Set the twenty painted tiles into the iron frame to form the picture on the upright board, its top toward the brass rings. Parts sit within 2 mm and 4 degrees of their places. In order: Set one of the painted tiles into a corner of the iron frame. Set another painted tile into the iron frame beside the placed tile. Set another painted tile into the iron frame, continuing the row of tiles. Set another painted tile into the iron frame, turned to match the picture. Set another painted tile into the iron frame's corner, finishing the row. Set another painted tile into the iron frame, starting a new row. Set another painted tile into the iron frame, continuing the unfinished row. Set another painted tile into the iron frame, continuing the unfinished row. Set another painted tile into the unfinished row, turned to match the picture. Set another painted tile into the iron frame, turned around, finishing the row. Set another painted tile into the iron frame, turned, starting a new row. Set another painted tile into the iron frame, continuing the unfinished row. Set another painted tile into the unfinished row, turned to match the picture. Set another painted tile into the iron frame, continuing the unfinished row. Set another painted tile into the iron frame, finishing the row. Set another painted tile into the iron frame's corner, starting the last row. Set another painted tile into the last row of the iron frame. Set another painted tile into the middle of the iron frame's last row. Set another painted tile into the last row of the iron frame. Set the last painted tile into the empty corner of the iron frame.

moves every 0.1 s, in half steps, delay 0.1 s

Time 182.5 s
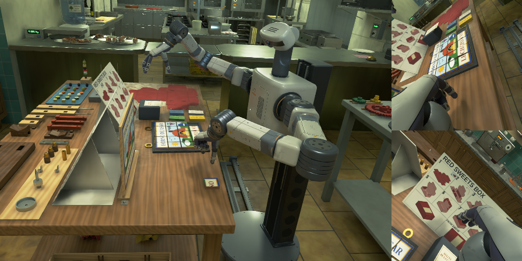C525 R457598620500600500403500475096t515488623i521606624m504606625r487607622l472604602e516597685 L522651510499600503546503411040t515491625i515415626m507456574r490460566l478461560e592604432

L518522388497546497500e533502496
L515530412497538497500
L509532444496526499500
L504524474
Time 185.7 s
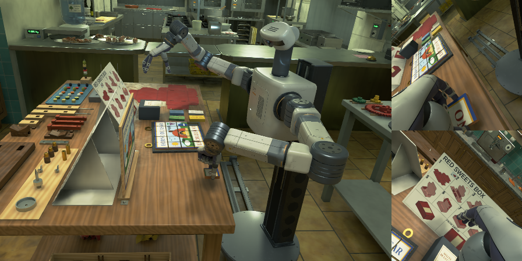C525 R458598620500600500403500475096t515488623i521606624m504606625r487607622l472604602e517596685 L525654491500600499512499401032t515486625i515422626m507456565r490460559l479460554e597605431

L483490603497500501500t501488499i501511499r500499499l500499499
L483496608498500499500t501483498i501515498
L483500608498498499500t502481497i502518497r500499499l500499499e408490528
L483500610498498499500t501482497r500499499e406482534
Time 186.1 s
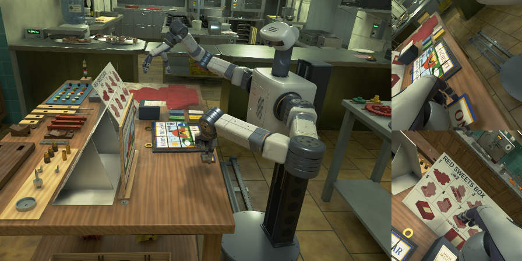C525 R457598620500600500403500475096t515488623i521606624m504606625r487607622l472604602e516596685 L522651511501600497512497401032t515486624i515422626m507455563r490458557l478458552e581603434

L483500608t501483497i502517497m500500499
L483498608497500501500t501485498i501516498r500499499
L483498608497498501500i501515498
L483500608e408482566
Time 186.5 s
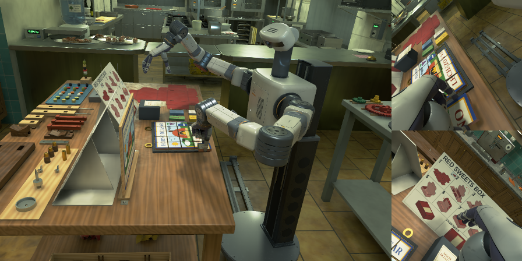C525 R457598620500600500403500475096t515488623i521606624m504606625r487607622l472604602e516597685 L518651534501600495513495401032t515485624i515422626m507455563r490457556l478458551e561600443

L483500608t501486498e411482577
L483500608497500501500t501487498i501514498e416480583
L483500608e423482587
L483500610497498501500
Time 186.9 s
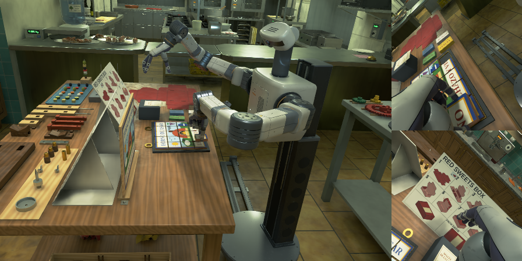C525 R457598620500600500403500475096t515488623i521606624m504606625r487607622l472604602e516597685 L515651556501600494513493401032t515485624i515422626m507455563r490457556l478458551e542596458

L483500608
L484500606
L483500608500498500500e452488607
L483502610498498499500
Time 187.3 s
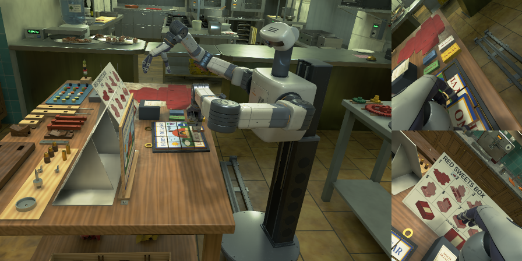C525 R457598620500600500403500475096t515488623i521606624m504606625r487607622l472604602e516597685 L511651579501600492514492401032t515485624i515422626m507455563r490457556l478458551e528594478

L483504610
L483510608497500501500e472524604
L483516602e479536602
L488520580e488530580
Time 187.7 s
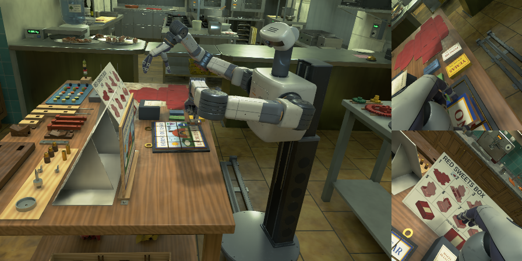C525 R457598620500600500403500475096t515488623i521606624m504606625r487607622l472604602e516596685 L508652601502599490515490402032t515485624i515422626m507455563r490457556l478458551e521594501

L490522551500498500500e495522551
L495512524
L498506506
hold
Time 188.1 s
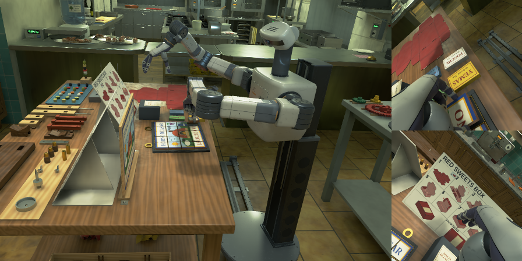C525 R457598620500600500403500475096t515488623i521606624m504606625r487607622l472604602e517596685 L506656614503599489515489402032t515485624i515422626m507455563r490457556l478458551e519599514

hold
hold
hold
L500506500499500502500
L499514497501500503500e499522496
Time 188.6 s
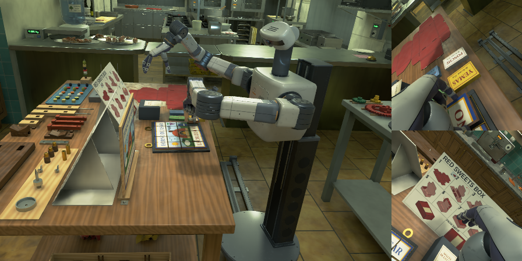C525 R457598620500600500403500475096t515488623i521606624m504606625r487607622l472604602e517596685 L506656614502599490516489402032t515485624i515422626m507455563r490457556l478458551e519600514

L498520499e499530496
L498520499e499530497
L500514500e500520500
L502508501
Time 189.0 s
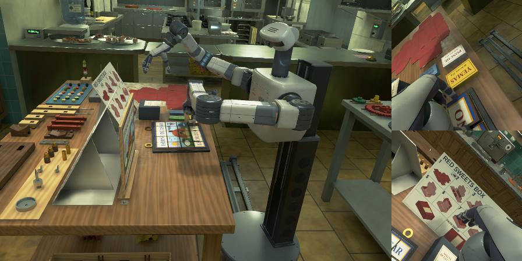C525 R457598620500600500403500475096t515488623i521606624m504606625r487607622l472604602e516597685 L505660613501600490516490402032t515485624i515422626m507455563r490457556l478458551e519604513

L500504500
hold
hold
Lt501493499i501507499
L499500502t499500500i500501500
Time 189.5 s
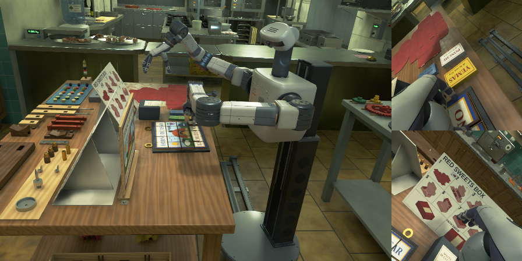C525 R457598620500600500403500475096t515488623i521606624m504606625r487607622l472604602e516597685 L506661613501599490516490402032t515485624i515422626m507455563r490457556l478458551e519606513

Lt500502500i500498500
Lt500504500i500496500
Lt500505500i500494500m500501503r500501502l500501501
Lm500501506r500502504l501503503
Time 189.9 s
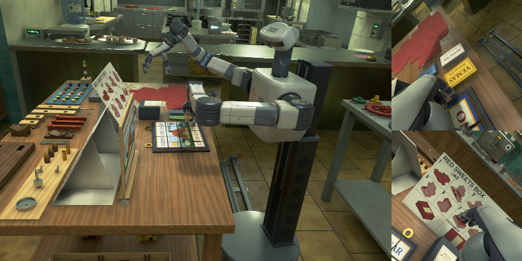C525 R457598620500600500403500475096t515488623i521606624m504606625r487607622l472604602e516597685 L506661614501600490516490402037t515489624i515419626m507455563r490457556l478458551e519606513

Lt500502500m500500507r500501503l500501503
Li500499500m500500506r500501506l501501506
L500490500t500499500i500501500m500500506l501501505
L501474498r500501505
